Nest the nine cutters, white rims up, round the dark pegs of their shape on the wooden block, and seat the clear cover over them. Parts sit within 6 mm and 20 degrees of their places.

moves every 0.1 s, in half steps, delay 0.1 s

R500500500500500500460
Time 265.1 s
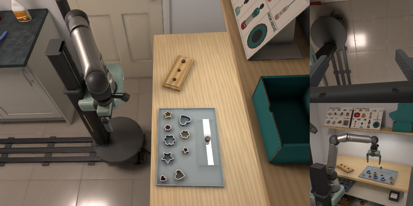C555 R436723383500600500499500400110e403664467

R506500495500500500460
R515500487500500500460
R533500470500508500468
R553500455500518500500
R569502444500528500500
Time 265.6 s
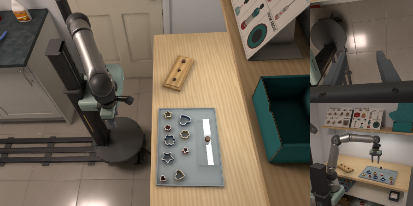C555 R441723378500600500494500400049e405665463

R576502438500540500500
R579500434500548500500
R578502432500550500500
R578504432498548499500
R578510432498548499500
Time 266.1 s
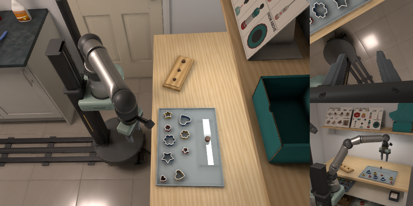C555 R463723360500600501454500411049e418675441

R571528441500544500500
R560556448500536500500
R549576460498524499500
R536590470498514499500
R526596477498508499500
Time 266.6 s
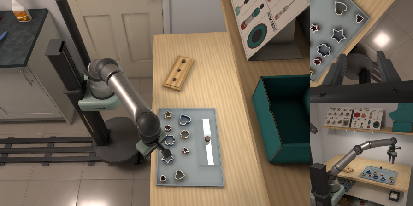C555 R480737346500600500428500431049e434693423

R519600482
R514600488
R512600491
R508600493500500500500
R505602494
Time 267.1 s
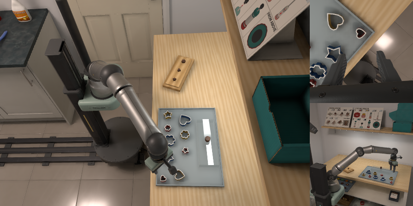C555 R485765342500600500426500433049e438699419

R504594495
R502584497
R500568500
R500552500
R500534500
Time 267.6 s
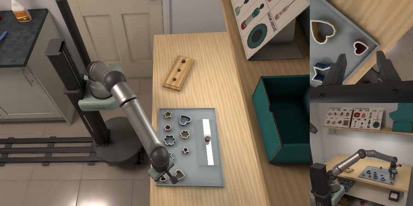C555 R485789341500600500426500433049e440705416

R500518500
R500508500
hold
hold
R500500500
R500508500
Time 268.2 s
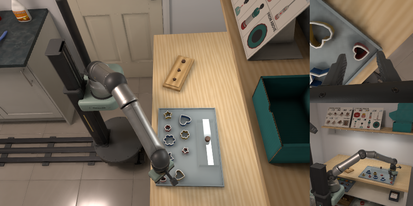C555 R485793341500600500426500433049e441706415

R500516500
R500524500
R500526500
R500520500
R500510500
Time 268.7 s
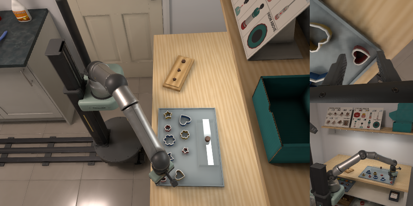C555 R485797341500600500426500433049e441708414

R500504500
hold
hold
R500500500500498500460
R500500500500498500460
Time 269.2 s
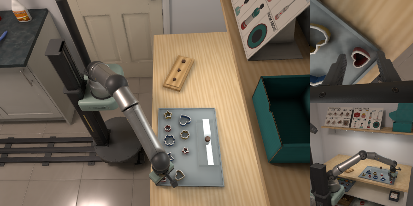C555 R485799341500600500426500433049e442708414

R500500500500500500469
hold
R500498500
R502488501
R506474505
R522462524500498500500
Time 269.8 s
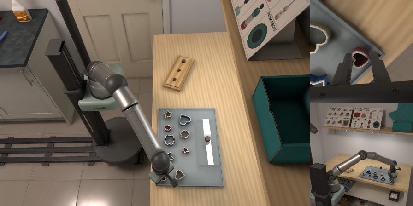C555 R485798341500600500426500432029e441708414

R538458545500494500500e504468528
R551472568500482500500
R552490583500470500500
R547498592500464500500
R538498595500462500500
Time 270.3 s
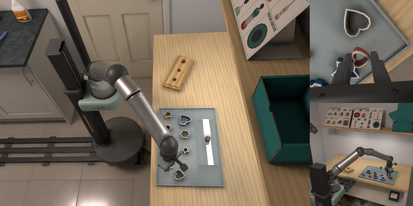C555 R496790356500600500436500423029e443699422

R531500597502462501500
R523500601502464501500
R516500603500464500500
R509498603500462500500
R507498605502462501500
